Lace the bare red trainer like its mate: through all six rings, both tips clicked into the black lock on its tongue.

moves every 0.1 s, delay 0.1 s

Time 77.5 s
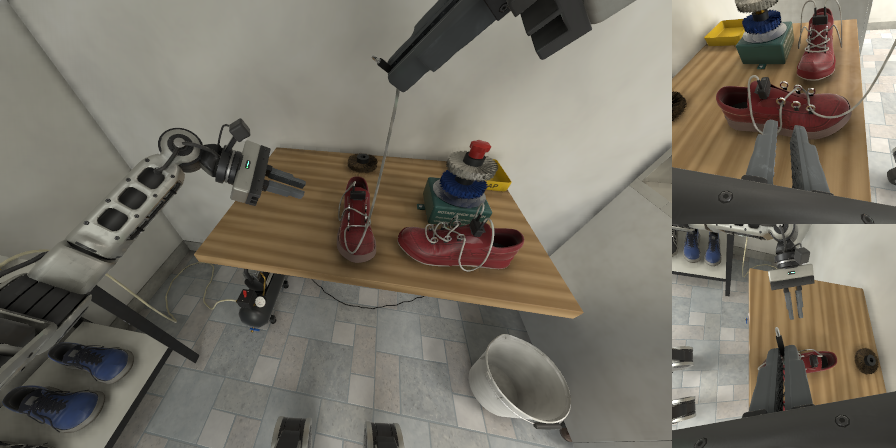C545 R513511310444572540503453588004e605509283 L483570349587547514496535407015e403570282

hold
R508502503
R519503506499501499500
R535506510498501498500
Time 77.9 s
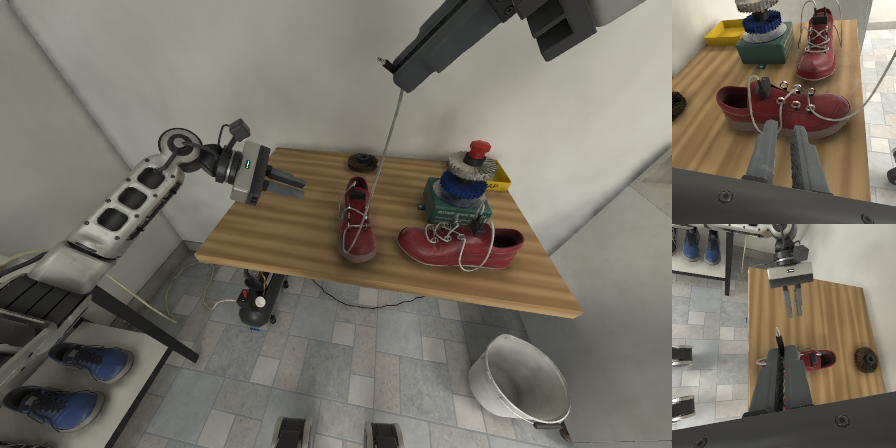C545 R516511311444573540503453588004e606510283 L483570349587547514496535407015e403570282

R548509515498501497500
R557510517498502497500
R559511518498502497500
R556512517497502497500
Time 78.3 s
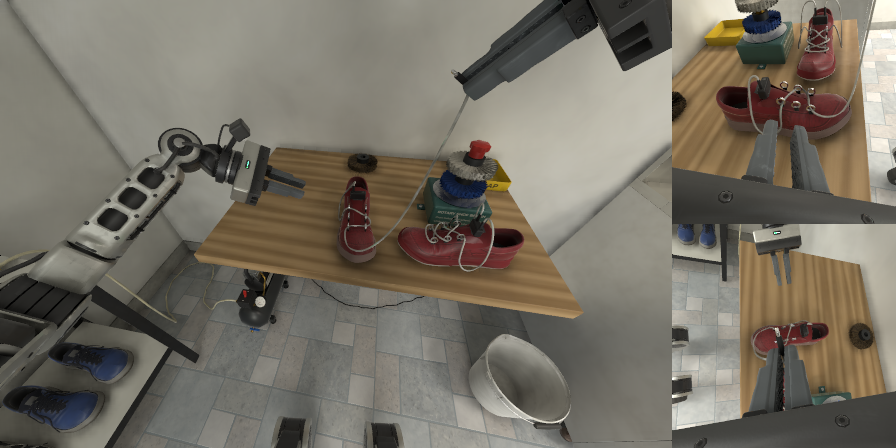C545 R537515317448576539503456590004e616517274 L483570349587547514496535407015e402570282

R550516516497502497500
R531526514498502497500
R510537511498502496500
R490547509498502496500e502509497
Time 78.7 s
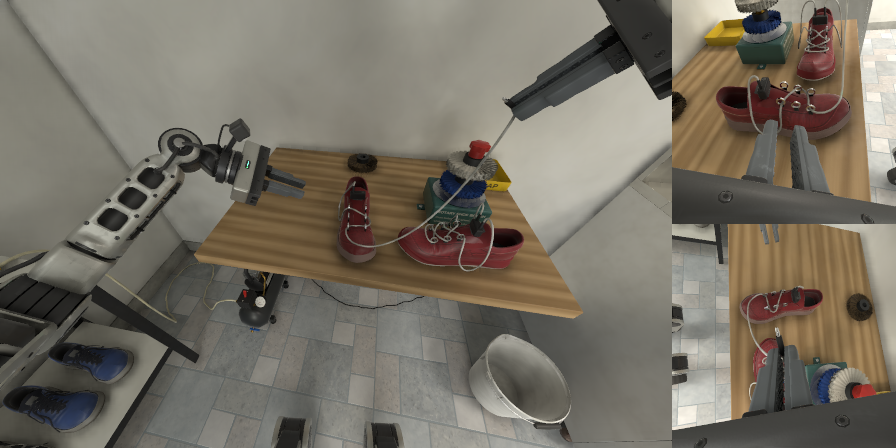C545 R554524323452579538504459591004e622524264 L483570349587547514496535407015e402570282

R479553507498502497500e500511502
R474556506498502498500
R473557505498502498500 L502501499
R473557505498502497500 L508504496500499502500
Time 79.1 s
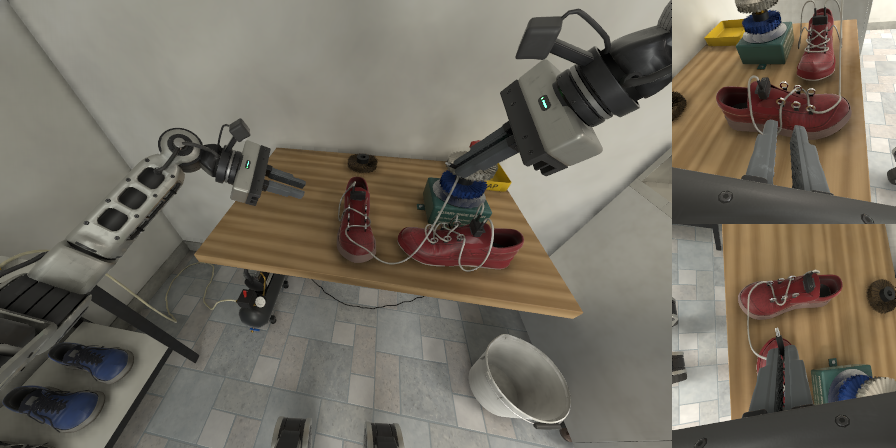C545 R545548327457583536505462592004e622529265 L483570349587547514496535407015e403570282

R473556507498502497500 L517506492500498505500
R476555511498502498500 L527510488500498508500
R479554517 L535514484501497510500
R483552523500500499500 L538516483501497511500
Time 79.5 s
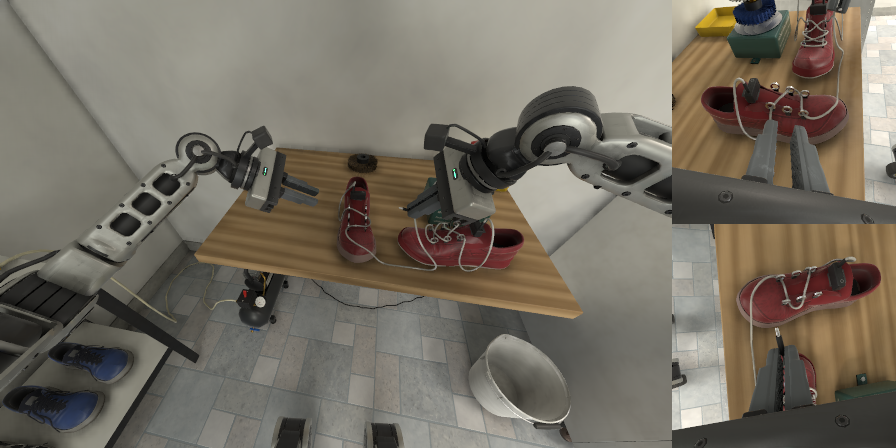C545 R534572330461585535506465593004e617538273 L492574345582554516495535406015e404570283

R486548527e482519517 L535516485501497510500
R488541524e484515514 L528518491500498507500
R489532519 L520519497500499504500
R492520512 L512515501500499502500
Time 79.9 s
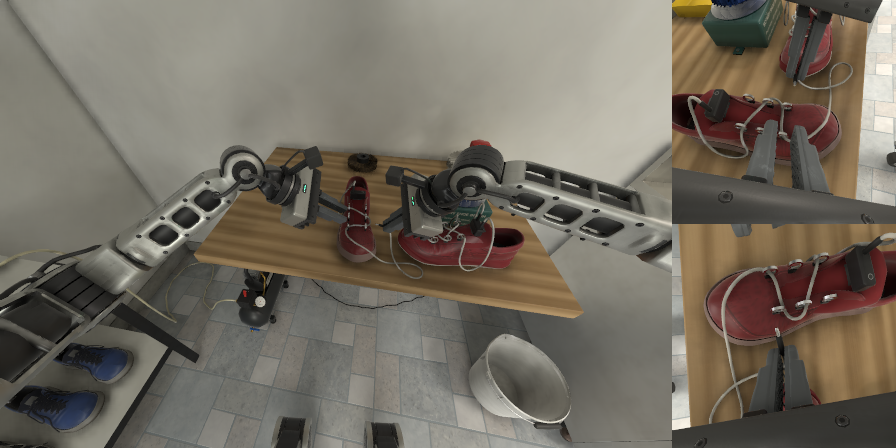C545 R528591340461586534505465594004e609546280 L506581339574564519494535407015e411571287

R495511506 L506510502
R498504502 L502505502
hold
hold
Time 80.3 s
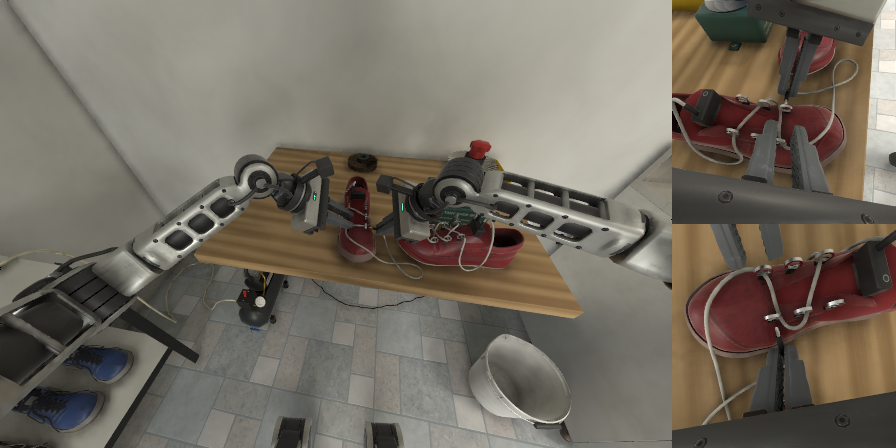C545 R526596343461585535506465593004e606549282 L508585340573565520494535407015e414573288

hold
hold
hold
R500500501
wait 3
R499499499500501499500
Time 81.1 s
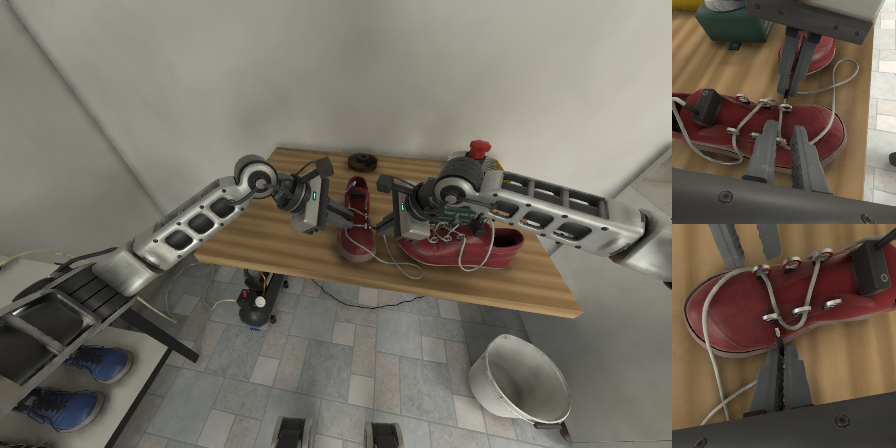C545 R526596343461585535506465593004e606549282 L508585340573565520494535407015e414573288

R497498499500502498500 L501500500
R495496498499502497500 L504501500
R492495498499501497500 L508502500
R490495498500501497500 L512504501
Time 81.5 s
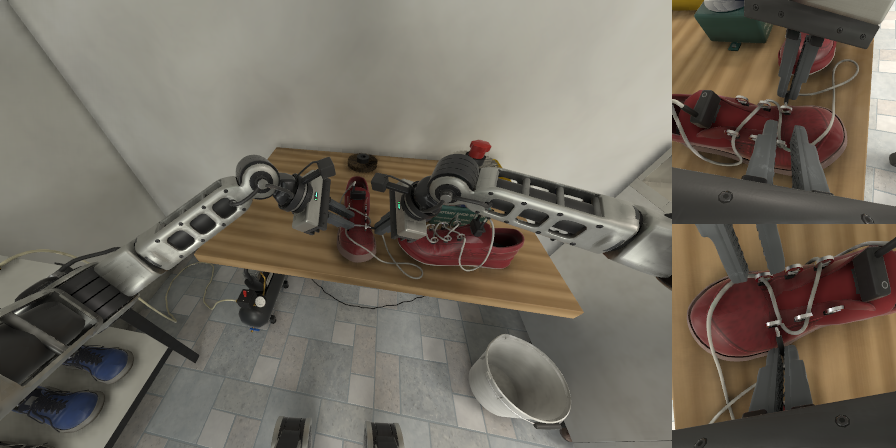C545 R525594342465587535507465593004e605548284 L509585340573565520494535407015e414573288

R490496499 L514506501
R493496500 L513507501
R496498500 L510508502
R498499500 L507507502
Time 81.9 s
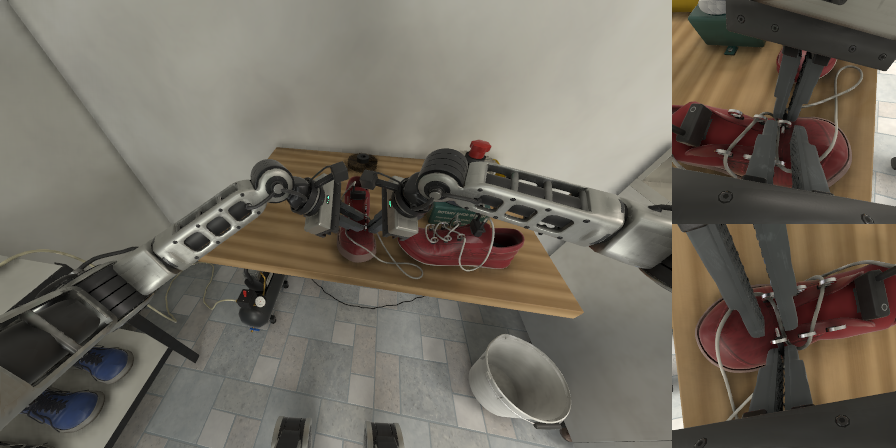C545 R521593342467588535507465593004e602548287 L514588341573565520494535407015e418574289

R499500500 L504504501
hold
hold
L500500500500500500485
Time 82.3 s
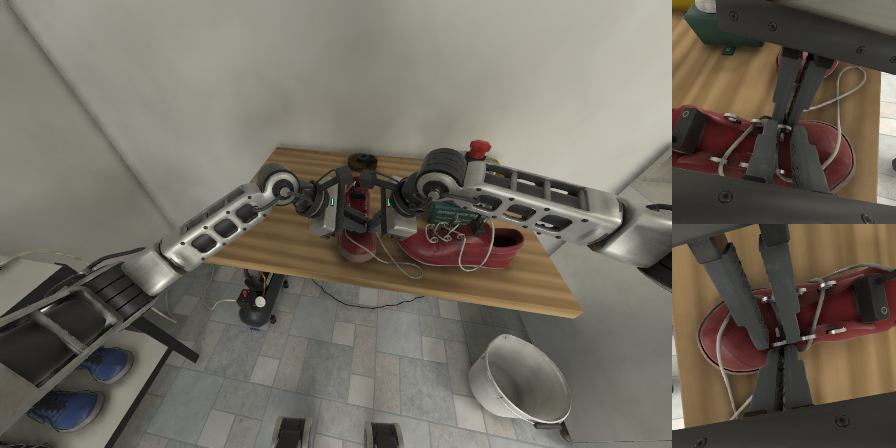C545 R521593342467587535507465593004e601548287 L516589341573565520494535407015e420575289

hold
hold
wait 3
R500500500500500500511
hold
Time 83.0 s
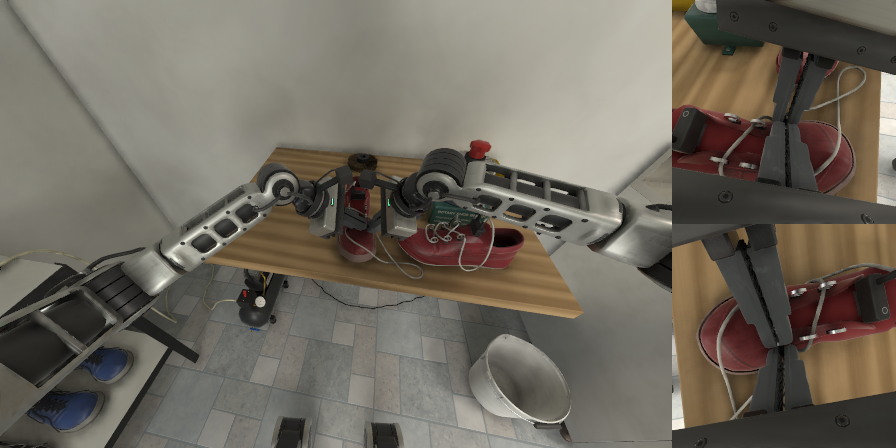C545 R521593342467588535507465593004e601548287 L516589341573565520494535407002e420575289

hold
hold
R500498499 L499500500
R501496499 L497499500
R504491499500499502500 L493497500
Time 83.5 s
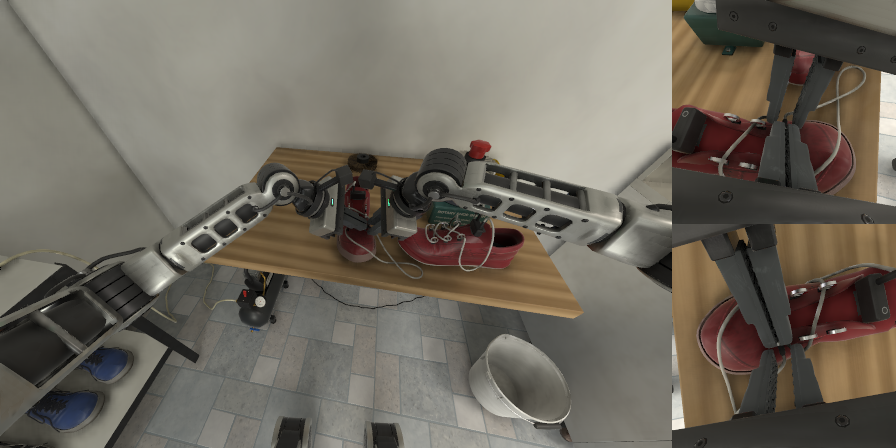C545 R521592342467588535507465593015e602548287 L516590341573565520494535407002e420575289

R509484499500498505500 L490496499
R514479502500496509500 L488494498
R518475505501495514500 L487493498
R520473508501494517500 L486491495499499499500
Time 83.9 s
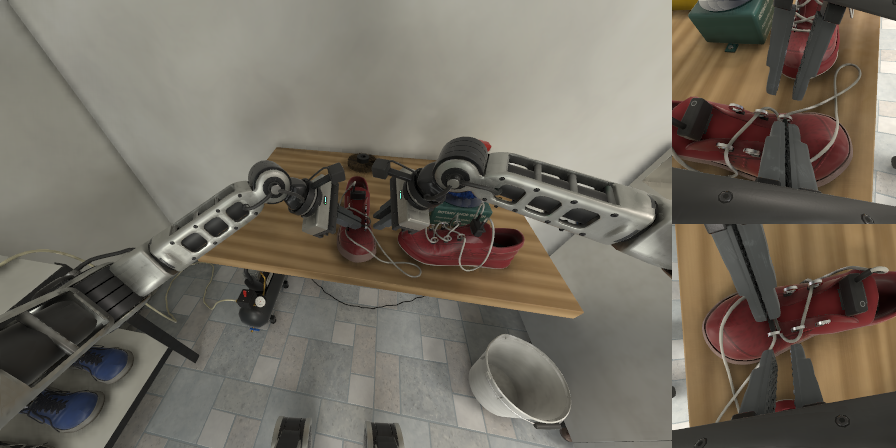C545 R524586342460585534506465594015e606546283 L512588341573565520494535407002e417574288

R521472509501493518500 L484490489498495498500
R519475508501493516500 L481493482495488496500
R515480506502495513500 L476498478492481493500
R508488504501497508500 L471506480491478491500e472512460
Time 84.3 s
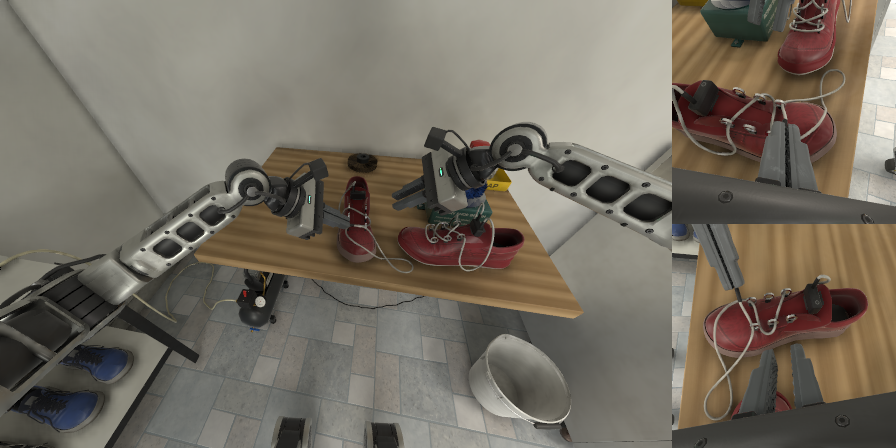C545 R533575345437571531506465594015e614545275 L505584336573564524504532405002e409574284

R503495502 L466515489490476489500
R500499500 L463522497490476488500
R500500500500500500500 L462526500490477488500
R500500500 L469525502492480490500
